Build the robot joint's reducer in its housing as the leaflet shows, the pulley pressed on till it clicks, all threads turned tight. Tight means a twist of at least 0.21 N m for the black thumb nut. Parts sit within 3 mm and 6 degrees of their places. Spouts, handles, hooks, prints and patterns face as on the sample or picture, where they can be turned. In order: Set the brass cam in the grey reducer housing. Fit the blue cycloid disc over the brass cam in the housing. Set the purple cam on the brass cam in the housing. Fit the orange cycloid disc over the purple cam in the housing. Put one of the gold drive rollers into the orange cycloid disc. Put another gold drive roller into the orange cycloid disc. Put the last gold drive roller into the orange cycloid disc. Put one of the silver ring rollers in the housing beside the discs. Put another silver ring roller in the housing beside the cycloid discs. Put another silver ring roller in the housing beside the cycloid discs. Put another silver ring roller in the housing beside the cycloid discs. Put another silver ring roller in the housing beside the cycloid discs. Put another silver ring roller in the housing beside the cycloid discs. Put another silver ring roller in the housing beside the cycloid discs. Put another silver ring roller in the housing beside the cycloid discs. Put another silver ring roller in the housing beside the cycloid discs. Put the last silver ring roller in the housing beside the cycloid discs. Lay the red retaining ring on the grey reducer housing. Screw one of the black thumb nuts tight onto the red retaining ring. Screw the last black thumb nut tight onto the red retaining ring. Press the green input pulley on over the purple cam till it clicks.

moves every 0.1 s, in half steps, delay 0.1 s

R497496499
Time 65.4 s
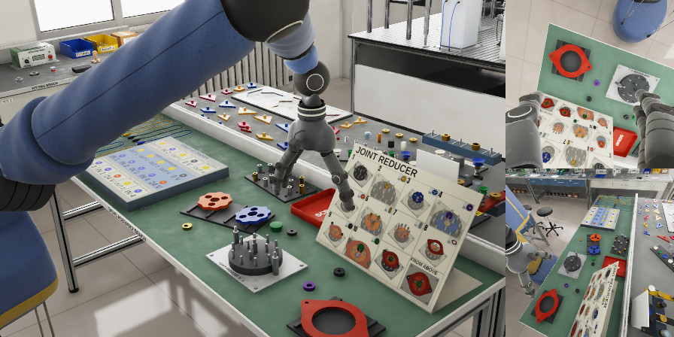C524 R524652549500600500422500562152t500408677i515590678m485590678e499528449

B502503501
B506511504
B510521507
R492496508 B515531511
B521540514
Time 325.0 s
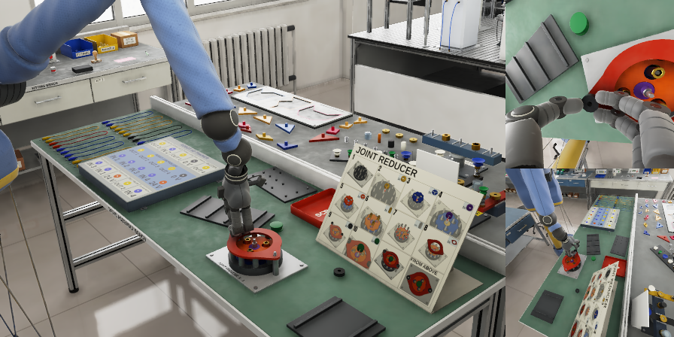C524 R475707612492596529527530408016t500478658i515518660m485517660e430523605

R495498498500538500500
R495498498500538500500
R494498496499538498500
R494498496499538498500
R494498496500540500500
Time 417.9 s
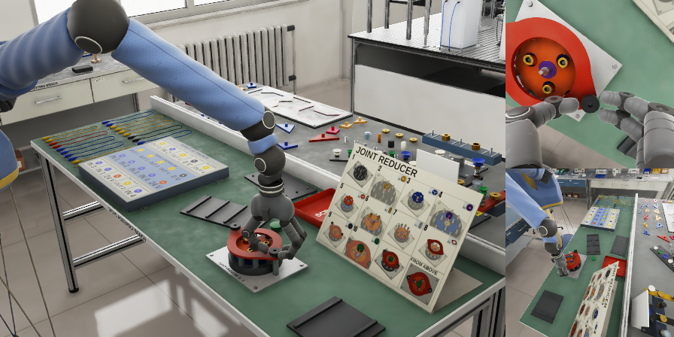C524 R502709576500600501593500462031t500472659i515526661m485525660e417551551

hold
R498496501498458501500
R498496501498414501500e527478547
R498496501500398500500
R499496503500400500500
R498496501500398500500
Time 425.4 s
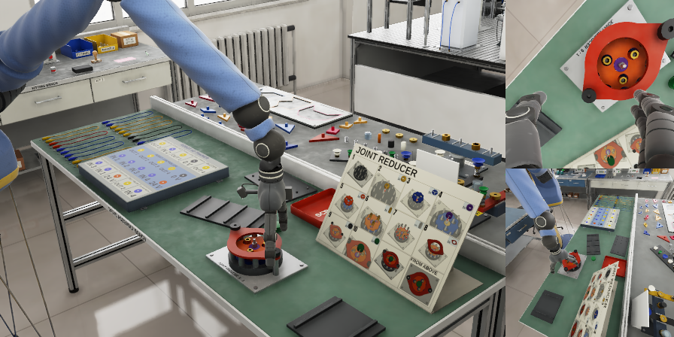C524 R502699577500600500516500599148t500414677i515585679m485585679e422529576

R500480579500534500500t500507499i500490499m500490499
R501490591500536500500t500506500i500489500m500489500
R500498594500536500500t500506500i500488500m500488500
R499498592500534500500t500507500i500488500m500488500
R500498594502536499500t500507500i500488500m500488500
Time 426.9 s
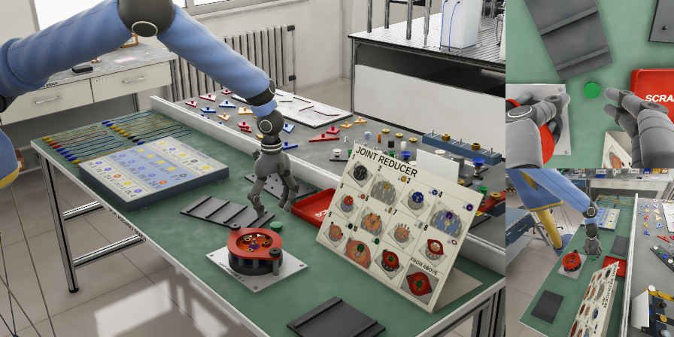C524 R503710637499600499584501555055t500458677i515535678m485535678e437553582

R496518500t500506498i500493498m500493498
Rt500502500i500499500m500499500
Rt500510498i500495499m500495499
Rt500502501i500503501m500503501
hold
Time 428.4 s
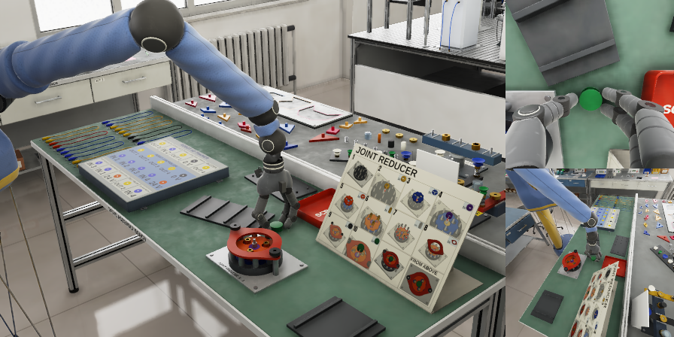C524 R504721637500600500584500555039t500469677i515531678m485529678e441559583

Rt500506500i500494500m500495500
Rt500507500i500494500m500495500
Rt500504499i500494500m500495500
Rt500509497i500494498m500495498
R498504501t500522492i500485495m500486495
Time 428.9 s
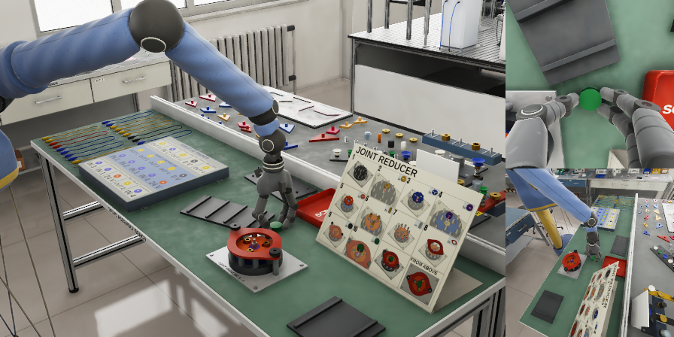C524 R504721637499600500584501555032t500471677i515526678m485524678e441560584

Rt500534485i500476491m500477491
Rt500536483i500474490m500476490
Rt500533484i500474490m500475490
Rt500531485
hold
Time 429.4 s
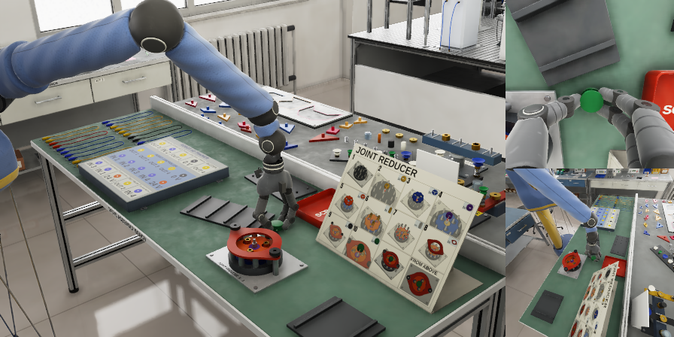C524 R504722637500600500584500555024t500476675i515524677m485522677e441560583

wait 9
R496490500
R496476500
R498452501500502500500
R497432499500506500500
R494416492500514500500
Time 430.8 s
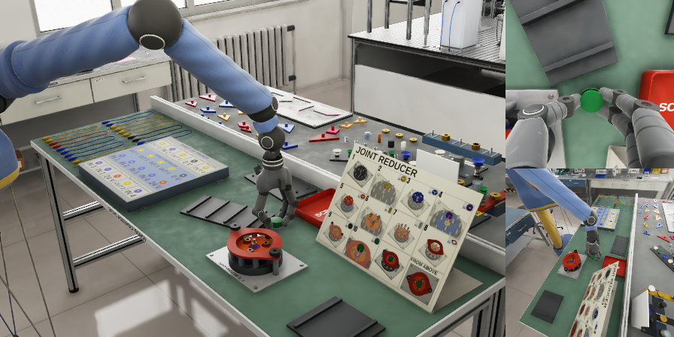C524 R504715637500600500584500554024t500476675i515524677m485522677e438554582

R492410482500522500500e472450486
R483414462502524499500
R475430439502524499500t500530486i500474490m500475490
R467458414500524500500
R464484402500524500500
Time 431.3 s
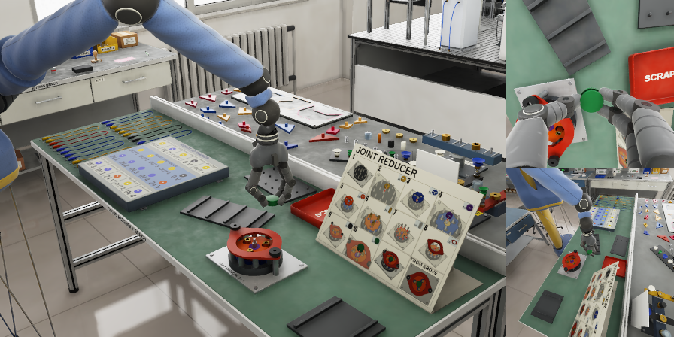C524 R500695626501600501594499535024t500476675i515524677m485522677e425538573

R462498399500524500500
R460500400500524500500
R462504403500522500500
R466514417500520500500
R476528445
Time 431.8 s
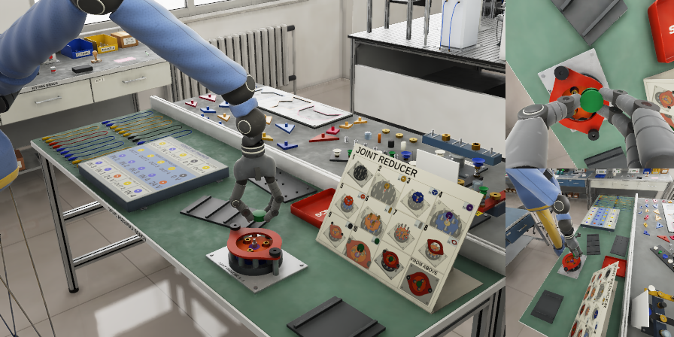C524 R491695602501600501599499516024t500476675i515524677m485522677e415534562

R488534473
R495524489
hold
hold
R496496502
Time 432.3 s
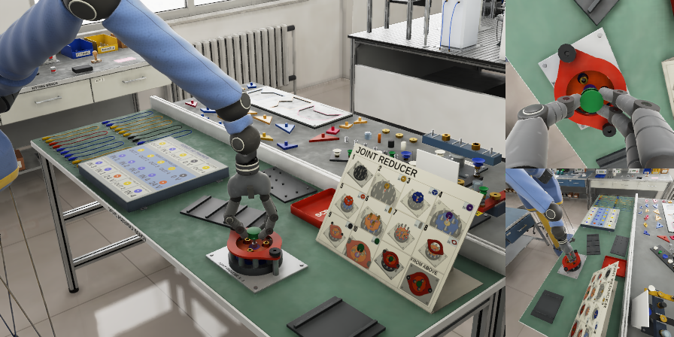C524 R488702594501600500599499511024t500476675i515524677m485522677e414536559

hold
hold
hold
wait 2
R499496503
hold
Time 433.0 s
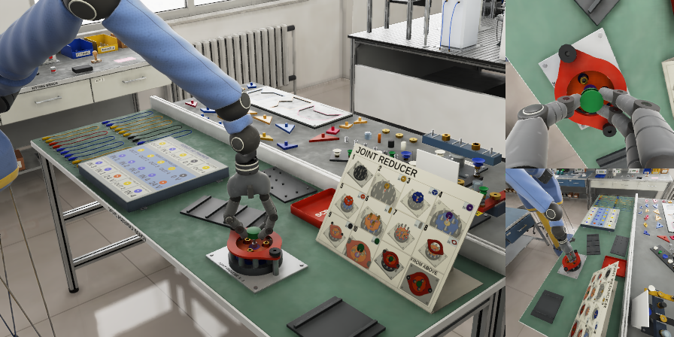C524 R488701594501600500599499511024t500476675i515524677m485522677e414536559

R498498501
hold
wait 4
R497502499501502497500
R497508497500502496500
R497508497501500497500t500529487m500474489
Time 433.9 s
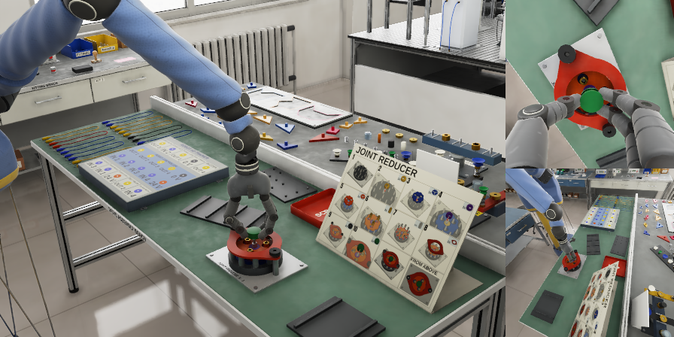C524 R488702594502600501599498511024t500476675i515524677m485522677e414537558

R497508499
R498508501
R498506501
R498502501
hold
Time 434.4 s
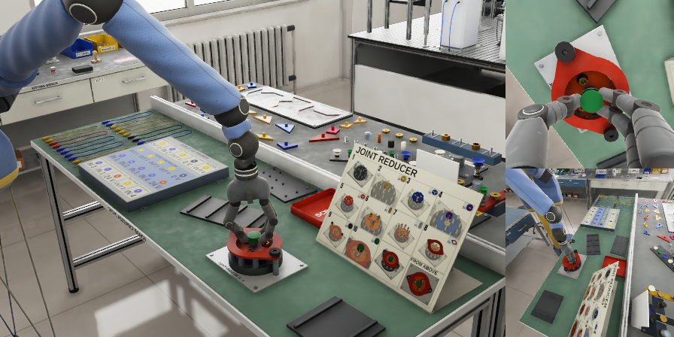C524 R488705594503600501599497511024t500476675i515524677m485522677e415538558

hold
R497502499t500531486i500472489m500473488
R497508499
R498512501
R498512501
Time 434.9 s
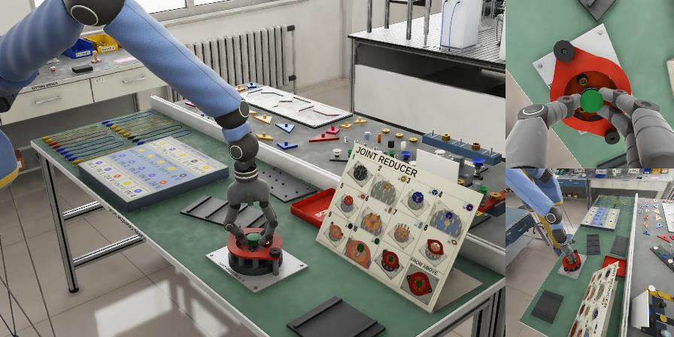C524 R488706593503600501599497511024t500476675i515524677m485521677e415539558

R498516501
R498522501
R498526501t500534483i500473490m500475490
R498528501
R496528502
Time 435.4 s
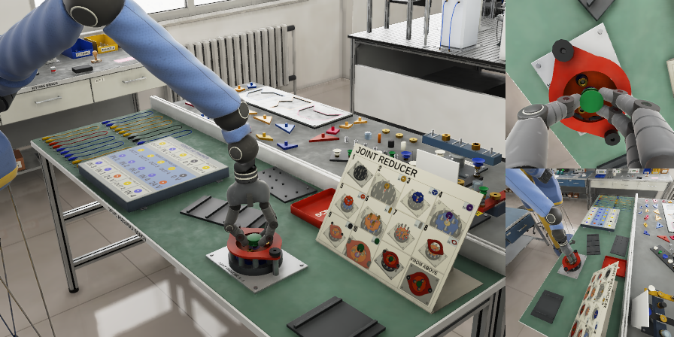C524 R488707593504600501599496511023t500477675i515524677m485521676e416540558

hold
hold
R498516501
R498504501
R496498502
R496494502
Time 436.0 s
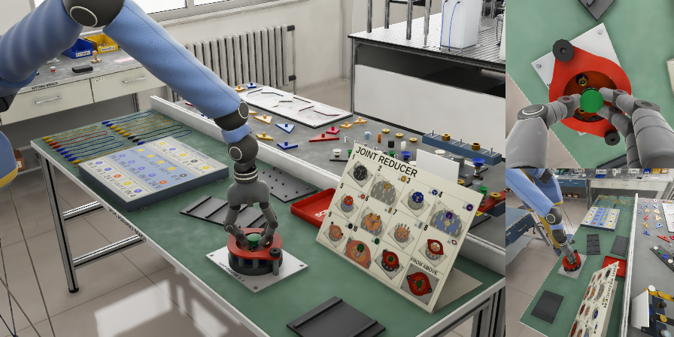C524 R488707593503600501599497511023t500477675i515524677m485521676e415539558

hold
hold
R498494501
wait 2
Rt500518494i500486496m500487496
R498496501t500500499i500499500m500499500
Rt500499500i500501500m500501500
Rt500498500i500502500m500502500
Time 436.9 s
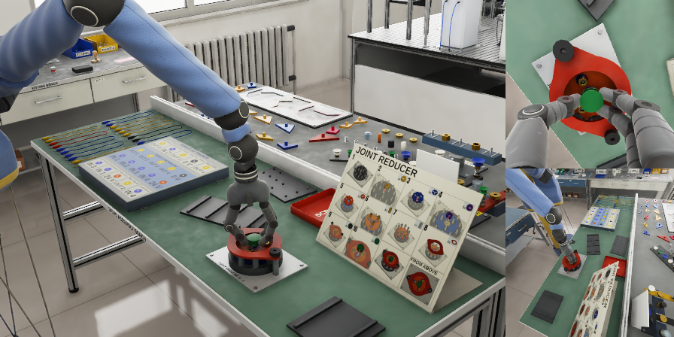C524 R488707593503600501599497511027t500474676i515525678m485522677e415539558

Rt500498500i500503500m500503500
Rt500493500i500507500m500509500
Rt500492500i500508500m500511500
Ri500505500
Rt500497501m500503501
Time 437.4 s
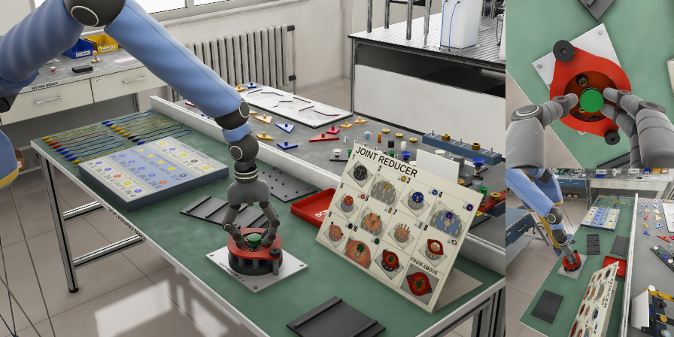C524 R488707593503600501599497511045t500466676i515534678m485533677e415539558

Ri500499501
hold
Ri500499500
hold
hold
hold
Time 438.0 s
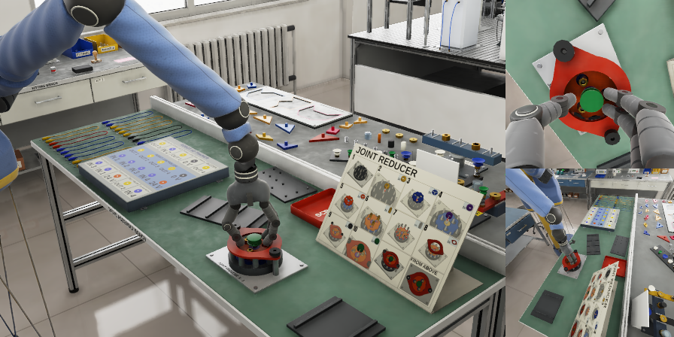C524 R488707593503600501599497511046t500465677i515533678m485533678e415539558

R498494501i500501500
R498476501
R496454502e492478506
R492432501
R486418504t500496500i500504500m500504500
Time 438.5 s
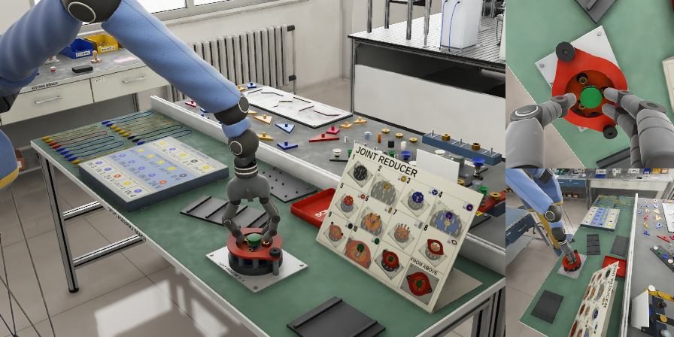C524 R488700593503600501599497511046t500465677i515534678m485533678e411533558

R472416506t500488500i500512500m500512500
R456424509
R444432512
R440440513
R448454512
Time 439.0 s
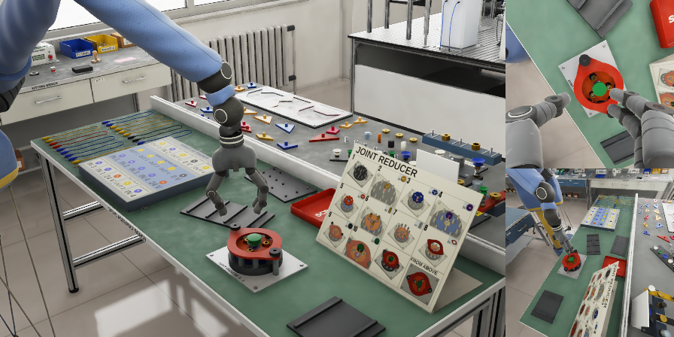C524 R477680596504600501599496511069t500454677i515545678m485545678e396519555

R462468508
R480484504
R495494502
R499498503
hold
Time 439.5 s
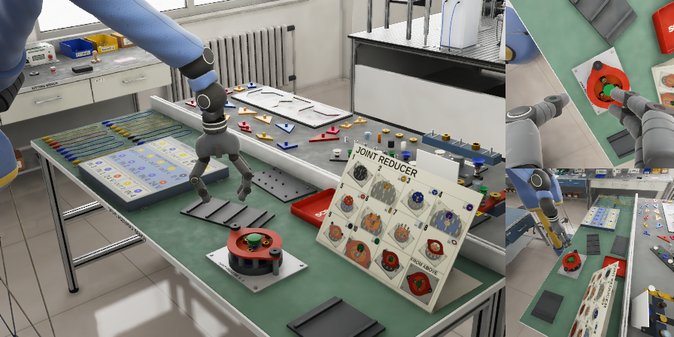C524 R470674597503600501599497511069t500453677i515545678m485545678e392516554

hold
hold
hold
hold
hold
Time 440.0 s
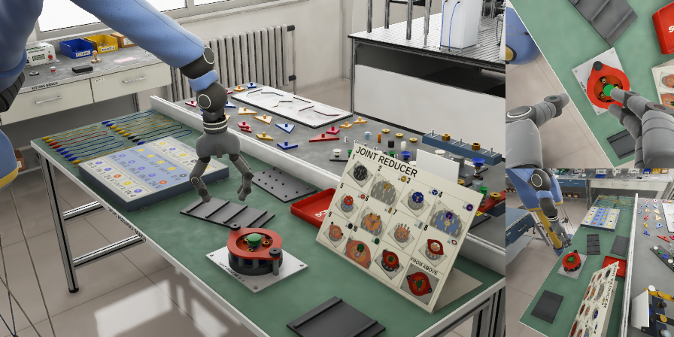C524 R470674597503600501599497511069t500453677i515545678m485545678e392516554

hold
hold
hold
hold
hold
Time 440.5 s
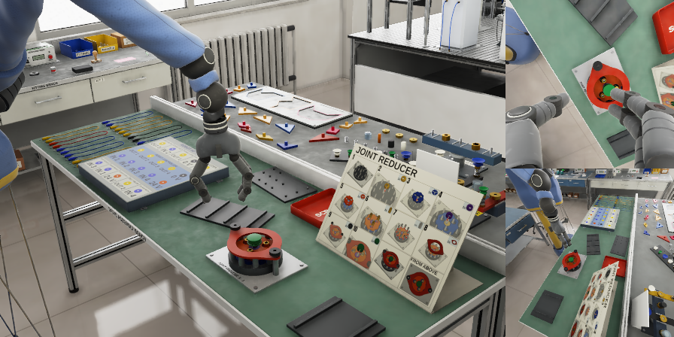C524 R471674597503600501599497511069t500453677i515545678m485545678e392516554

done
